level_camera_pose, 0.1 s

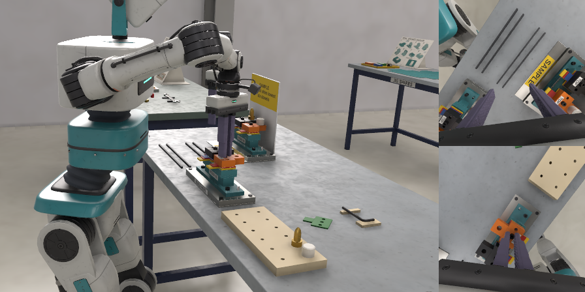R 37 423 1401, 0 100 -1, -67 0 -74, 11. L 13 393 1702, 0 100 0, 38 0 93, 87. Base. Camera 546, 1 28 96, 100 -5 0
R509606600500600499433500426011 L503598676500600500538500593087 B500500500

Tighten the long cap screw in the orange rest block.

R509606601500600500433500426000
